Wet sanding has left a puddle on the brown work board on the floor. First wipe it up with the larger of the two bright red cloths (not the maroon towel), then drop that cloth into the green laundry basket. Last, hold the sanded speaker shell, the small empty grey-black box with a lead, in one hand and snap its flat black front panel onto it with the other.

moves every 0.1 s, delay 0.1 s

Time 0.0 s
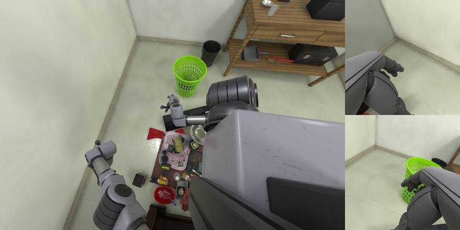C569 R491698349465593512521495598096t515488623i526605624m505606625r484606622l460602603e581640299 L392707253484596523549487586096t515512623i526395624m505394625r484394622l460398603e457606218 E418569

hold
E508500
E529500
E560500
E592500
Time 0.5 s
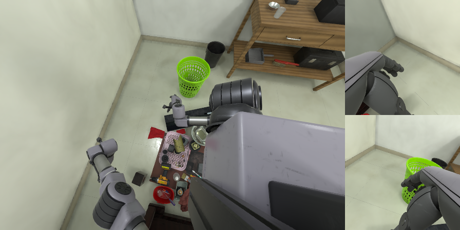C569 R503698349467593516531495595096t515488623i526605624m505606625r484606622l460602603e587640290 L394707264487596525558487580096t515512623i526395624m505394625r484394622l460398603e456606222 E425569

E620500
E639500
E649500
E647500
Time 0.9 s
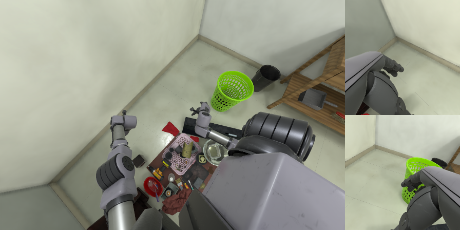C569 R563698330480593531577495564096t515488623i526605624m505606625r484606622l460602603e603640235 L426707316502596528592487537096t515512623i526395624m505394625r484394622l460398603e455606248 E457569

E636500
E613500
E582500
E547500
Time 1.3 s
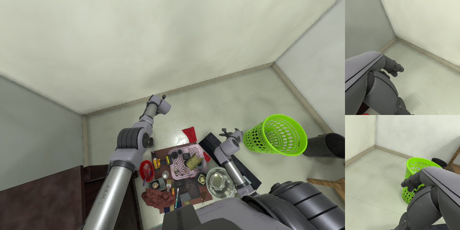C569 R602698285499593537599495516096t515488623i526605624m505606625r484606622l460602603e589640183 L477707342516596523598487485096t515512623i526395624m505394625r484394622l460398603e468606268 E487569

hold
hold
hold
hold
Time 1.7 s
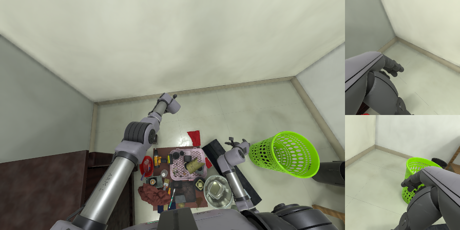C569 R606698277501593537599495509096t515488623i526605624m505606625r484606622l460602603e585640177 L485707344518596522597487478096t515512623i526395624m505394625r484394622l460398603e471606271 E491569

hold
hold
B500499501
B503495509
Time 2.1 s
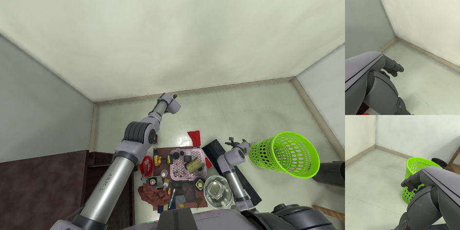C569 R606699277501593537600495509096t515488623i526605624m505606625r484606622l460602603e585640177 L485707344518596522597487478096t515512623i526395624m505394625r484394622l460398603e471606271 E491569

B507487523
B511478537
B516470550
B520465560
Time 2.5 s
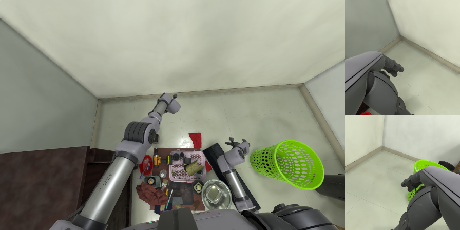C569 R606699277502593537599495509096t515488623i526605624m505606625r484606622l460602603e585640177 L485707344518596522597487478096t515512623i526395624m505394625r484394622l460398603e471606271 E491569

B522461568
B523460570
B523459571
B521461567
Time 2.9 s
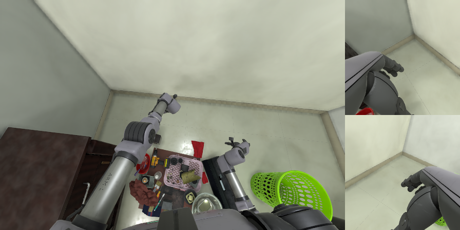C569 R606699277502593537599495509096t515488623i526605624m505606625r484606622l460602603e584640177 L485707344518596522597487478096t515512623i526395624m505394625r484394622l460398603e470606271 E491569

B519466559
B516471550
B512478539
B507486525
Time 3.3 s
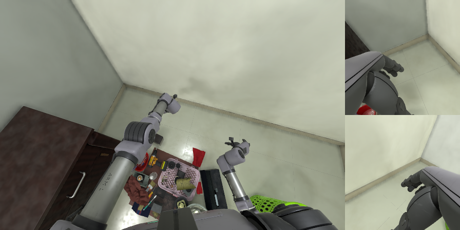C569 R606698277502593537599495509096t515488623i526605624m505606625r484606622l460602603e584640177 L485707344518596522597487478096t515512623i526395624m505394625r484394622l460398603e470606271 E491569

B503495510
hold
hold
hold
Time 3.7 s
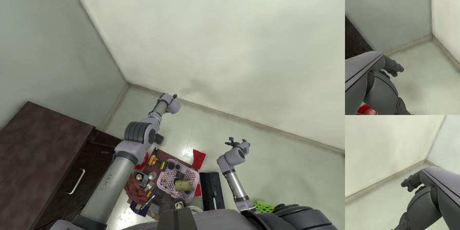C569 R606699277501593537600495509096t515488623i526605624m505606625r484606622l460602603e585640177 L485707344518596522597487478096t515512623i526395624m505394625r484394622l460398603e471606271 E491569

hold
hold
hold
hold
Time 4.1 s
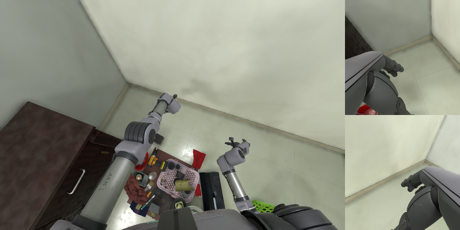C569 R606698277501593537600495509096t515488623i526605624m505606625r484606622l460602603e585640177 L485707344518596522597487478096t515512623i526395624m505394625r484394622l460398603e471606271 E491569

R500501500 L500501500
R500503500e500504500 L500504500e500504500
R500507500e500508500 L500508500e500507501
R500512500e500512500 L500511500e500511501
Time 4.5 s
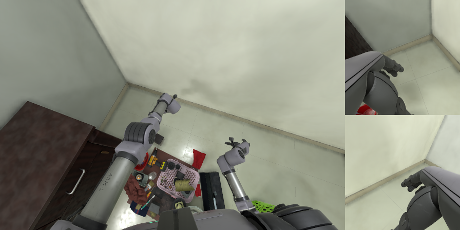C569 R606698277501593537600495509096t515488623i526605624m505606625r484606622l460602603e585640177 L485707344518596522597487478096t515512623i526395624m505394625r484394622l460398603e470606271 E491569

R500515500e500515500 L500514500e500514500
R500519500e500518500 L500519500e500520499
R500522500e499521500 L500523500e500527496
R500524500e499521501 L500525500e501534492
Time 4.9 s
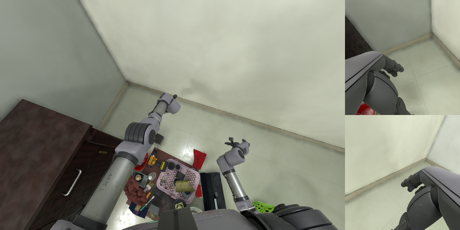C569 R606699277501593537599495509096t515488623i526605624m505606625r484606622l460602603e584640177 L485708344518596522597487478096t515512623i526395624m505394625r484394622l460398603e471608270 E491569

R500524500e499521500 L500524500e501531493
R500521500e500521500 L500521500e500523499
R500520500e500520500 L500520501e500522499
R500519500e500520500 L500519501e500519501
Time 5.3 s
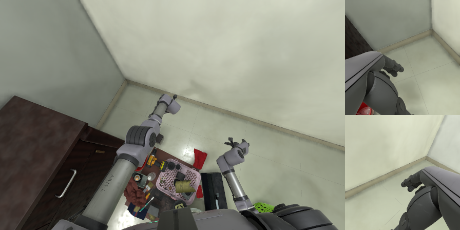C569 R606700277501593537600495509096t515488623i526605624m505606625r484606622l460602603e584640177 L485709344518596522597487478096t515512623i526395624m505394625r484394622l460398603e471611268 E491569

R500520500e500520500 L500520499e500519501
R500519500e500520500 L500519500e500518501
R500520500e500521500 L501521500e500522499
R500522500e500521500 L501522501e500524498
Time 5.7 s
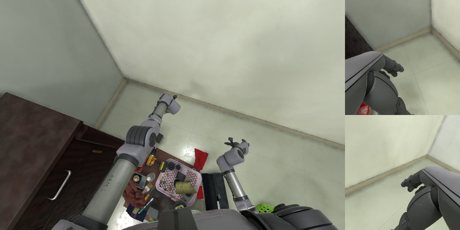C569 R606700277501593537600495509096t515488623i526605624m505606625r484606622l460602603e584640177 L485709344518596522597487478096t515512623i526395624m505394625r484394622l460398603e471610268 E491569

R500521500e500521500 L500521500e500519502
R500520500e500520500 L500520500e500519501
R500520500e500521500 L500520500e500519501
R500521500e499521500 L500521500e500523498
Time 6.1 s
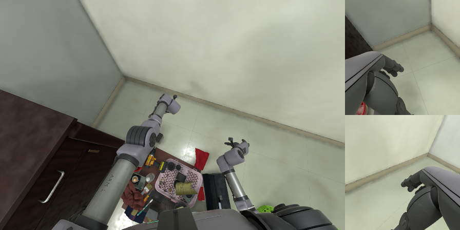C569 R606700277501593537600495509096t515488623i526605624m505606625r484606622l460602603e584640177 L485709344518596522597487478096t515512623i526395624m505394625r484394622l460398603e471610268 E491569

R500521500e500520500 L500520500e500522499
R500520500e500520500 L500520499e500519500
R500519500e500520500 L500519500e500518501
R500518500e500520500 L500519501e500517502
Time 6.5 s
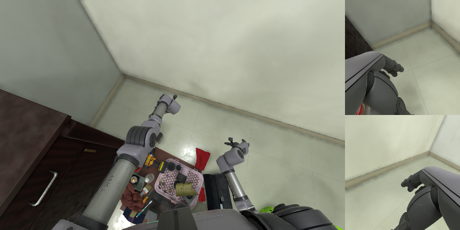C569 R606700277501593537600495509096t515488623i526605624m505606625r484606622l460602603e584640177 L485709344518596522597487478096t515512623i526395624m505394625r484394622l460398603e471611268 E491569

R500519500e500520500 L500520501e500519501
R500521500e500521500 L500521500e500522500
R500522500e500521500 L500522499e500522499
R500520500e500520500 L500520500e500520500
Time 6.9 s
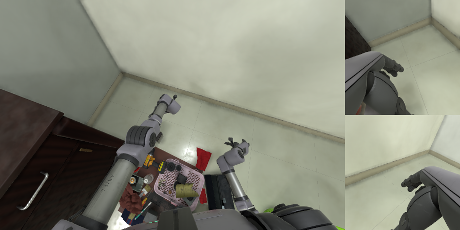C569 R606700277501593537599495509096t515488623i526605624m505606625r484606622l460602603e584640177 L485709344518596522597487478096t515512623i526395624m505394625r484394622l460398603e471610268 E491569

R500520500e500520500 L500519500e500519501
R500519500e500520500 L500519501e500518501
R500521500e500521500 L500521501e500523499
R500521500e500521500 L500521500e500520500
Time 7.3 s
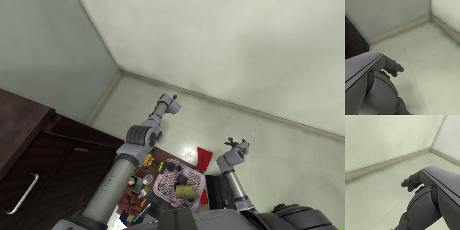C569 R606700277501593537600495509096t515488623i526605624m505606625r484606622l460602603e584640177 L485708344518596522597487478096t515512623i526395624m505394625r484394622l460398603e471610268 E491569

R500522500e500521500 L500522499e500521500
R500520500e500520500 L500520500e500519500
R500519500e500520500 L500520500e500518502
R500516500e501520499 L500516501e500510506
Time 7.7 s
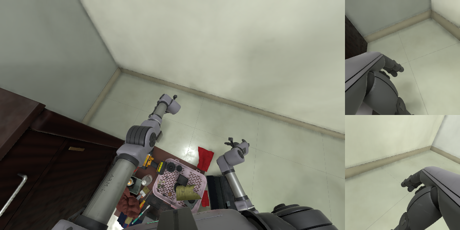C569 R606700277501593537600495509096t515488623i526605624m505606625r484606622l460602603e584640177 L485708344518596522597487478096t515512623i526395624m505394625r484394622l460398603e471610269 E491569

R500513500e502518499 L500513500e500504509
R500510500e501512499 L500509500e500504505
R500505500e500506500 L500505500e500504501
hold
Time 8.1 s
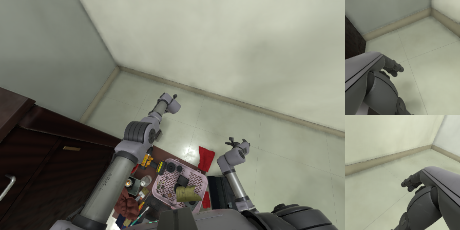C569 R606698277501593537599495509096t515488623i526605624m505606625r484606622l460602603e585640177 L485707344518596522597487478096t515512623i526395624m505394625r484394622l460398603e471605271 E491569

R500501500
hold
hold
hold
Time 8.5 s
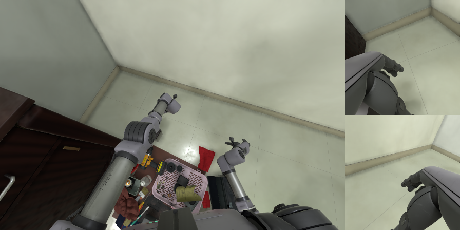C569 R606698277501593537599495509096t515488623i526605624m505606625r484606622l460602603e585640177 L485707344518596522597487478096t515512623i526395624m505394625r484394622l460398603e471606271 E491569

L499501500
L497502501501500501500
L494503501502500502500
L490505502504500503500
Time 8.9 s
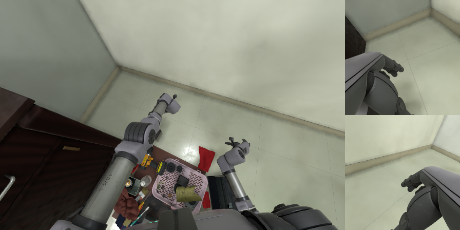C569 R606698277501593537599495509096t515488623i526605624m505606625r484606622l460602603e585640177 L484707344516596523597489478096t515512623i526395624m505394625r484394622l460398603e470607270 E491569

L486507503505499504500
L482508502506499505500
L478509502507500506500
L475510503509500507500
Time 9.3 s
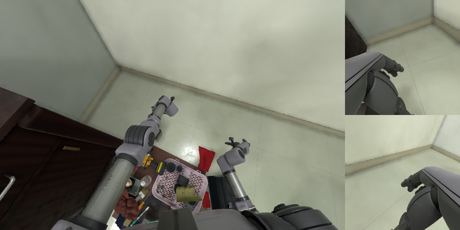C569 R606698277501593537600495509096t515488623i526605624m505606625r484606622l460602603e585640177 L476711346509594532597498478096t515512623i526395624m505394625r484394622l460398603e469611268 E491569

L472510502510500508500
L470510501511501509500
L468509501512502510500
L467508498512502511500
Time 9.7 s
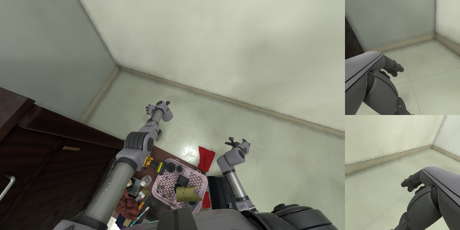C569 R606698277501593537600495509096t515488623i526605624m505606625r484606622l460602603e585640177 L462715347498589546596514477096t515512623i526395624m505394625r484394622l460398603e467620262 E491569

L465506496513503511500
L466505494513505512500
L467502492513507512500
L468500489513508512500
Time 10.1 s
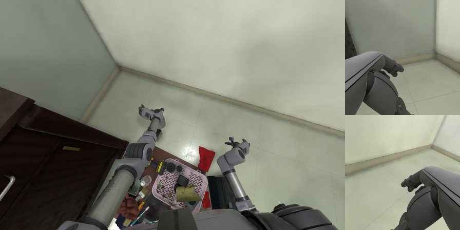C569 R606698277501593537600495509096t515488623i526605624m505606625r484606622l460602603e585640177 L447716346488577563590535474096t515512623i526395624m505394625r484394622l460398603e464632251 E491569

L469498486512509513500
L471496483511510513500
L475492482511512513500
L478490480510514513500
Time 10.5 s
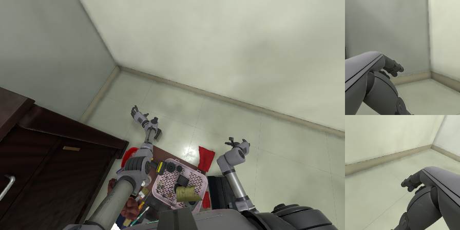C569 R606698277501593537600495509096t515488623i526605624m505606625r484606622l460602603e585640177 L434714340486563577576556468096t515512623i526395624m505394625r484394622l460398603e461642237 E491569

L482488478508515513500
L485487476507515513500
L490486474505516513500
L494485473503518513500
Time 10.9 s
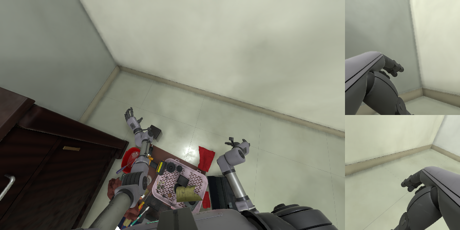C569 R606698277501593537600495509096t515488623i526605624m505606625r484606622l460602603e585640177 L428708330494553584555572458096t515512623i526395624m505394625r484394622l460398603e457649220 E491569

L499486472502518513500
L503488471500518512500
L507490470498518512500
L510492469496517512500
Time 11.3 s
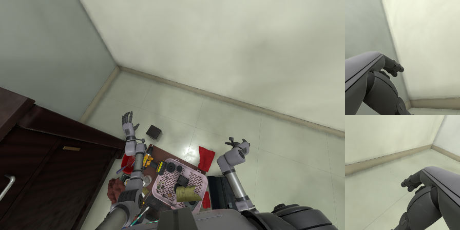C569 R606698277501593537600495509096t515488623i526605624m505606625r484606622l460602603e585640177 L430703317507555583527580446096t515512623i526395624m505394625r484394622l460398603e453652202 E491569

L513495467494517512500
L515497466493516512500
L515499465492515511500
L515500465491514511500
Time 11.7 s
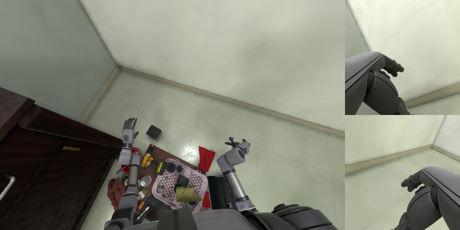C569 R606698277501593537600495509096t515488623i526605624m505606625r484606622l460602603e585640177 L436702302514566574498575434096t515512623i526395624m505394625r484394622l460398603e449652185 E491569

L515502465490513511500
L513503467491511511500
L512503468491510510500
L512503468491509510500
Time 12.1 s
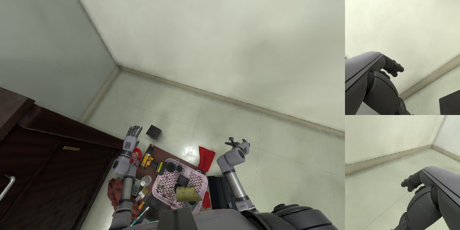C569 R606698277501593537600495509096t515488623i526605624m505606625r484606622l460602603e585640177 L442703286513579560474562425096t515512623i526395624m505394625r484394622l460398603e445648171 E491569

L510503470492508510500
L508503471493507509500
L507502474494506508500
L506502478494505508500
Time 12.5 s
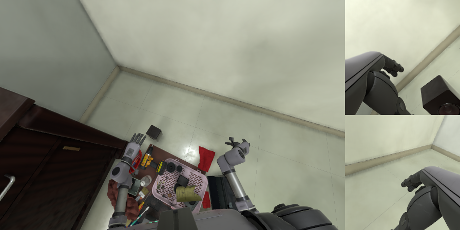C569 R606698277501593537600495509096t515488623i526605624m505606625r484606622l460602603e585640177 L446705273507586550458548423096t515512623i526395624m505394625r484394622l460398603e442644160 E491569

L505502481495504507500
L504501483496504505500
L503501486497503504500
L502501489498502504500
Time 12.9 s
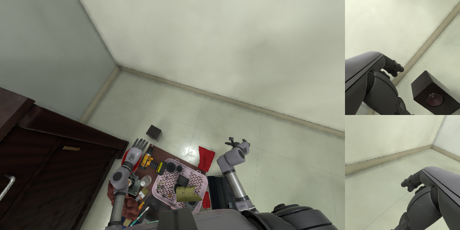C569 R606698277501593537600495509096t515488623i526605624m505606625r484606622l460602603e585640177 L447706265501590544450539422096t515512623i526395624m505394625r484394622l460398603e440640154 E491569

L501500492498502503500
L501500495
hold
L500500500500500500500
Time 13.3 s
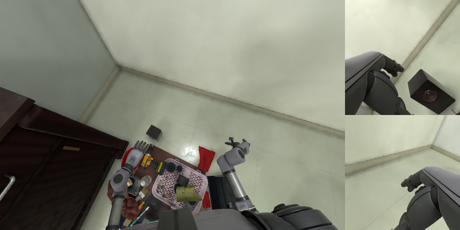C569 R606698277501593537600495509096t515488623i526605624m505606625r484606622l460602603e585640177 L448706262499591542448536423096t515512623i526395624m505394625r484394622l460398603e439639152 E491569

L500500500
hold
hold
R500503501500498501500t500503501i500497501m500497500r500497500l501498501
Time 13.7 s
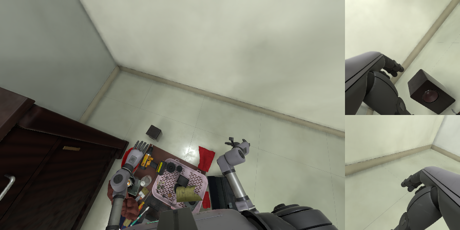C569 R606698277501593537599495509096t515488623i526605624m505606625r484606622l460602603e585640177 L448706262499591542448536423096t515512623i526395624m505394625r484394622l460398603e439639152 E491569

R499507503500494503500t500507501i499493501m500493500r501493500l501495503
R498513505501489506500t500510501i499490501m500490500r501490500l502493503
R497520505500485509500t500505501i500496500m500499500r501494500l501496502
R495525502499482512500t500512502i500496501m500498501r500495500l501496502
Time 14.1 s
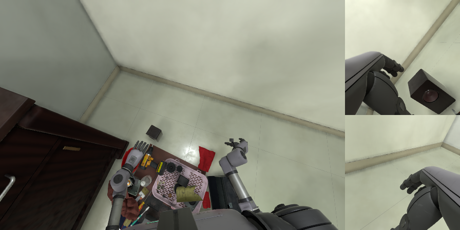C569 R604704279488592536597504524085t515497625i525596626m505598625r485597622l462595606e590638176 L448706262499591542448536423096t515512623i526395624m505394625r484394622l460398603e439639152 E491569

R493529498499479514500t500501500i500500499m500498500r500499500
R491530492499479515500t500501500i500497500m500496500r500497500l500499501
R489529487499480515500t500498498i500498499m500496499l500499501
R488527484501481514500t500505501i500497501m500498500
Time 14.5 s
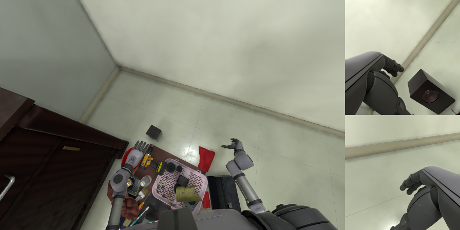C569 R599717276459587526582524551080t515500625i525594626m505596625r485594622l462593608e598633176 L448706262499591542448536423096t515512623i526395624m505394625r484394622l460398603e439639152 E491569

R489525482503483513500t501522500i499488501m500494500
R491521483505487511500t499500500i500499500m500499500
R492518485506490508500t500508500i500496500m500497500
R493515487507492505500t500488499i501506499m500501500
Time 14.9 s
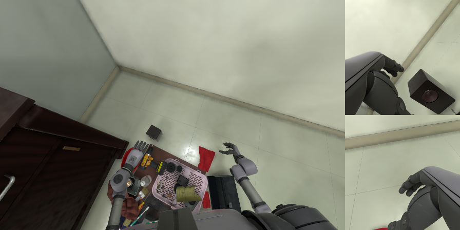C569 R594726268440577521565531569067t515508625i524589626m505593625r485594622l462593608e600632176 L448706262499591542448536423096t515512623i526395624m505394625r484394622l460398603e439639152 E491569

R492514488509494503500t500492499
R492513490509497500500
R493514491509499498500i500502500
R493513492509500497500
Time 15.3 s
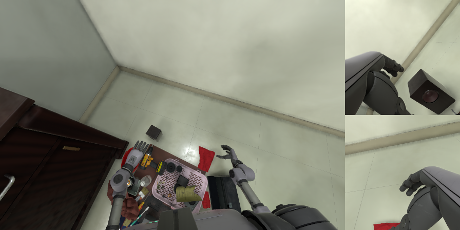C569 R591732264438573529561522577077t515501625i525593625m505593625r485594622l462593608e597634175 L448706262499591542448536423096t515512623i526395624m505394625r484394622l460398603e439639152 E491569

R493512494508501495500
R494513495507503493500
R492513495506504492500e486507500
R491513495504504492500e493504502
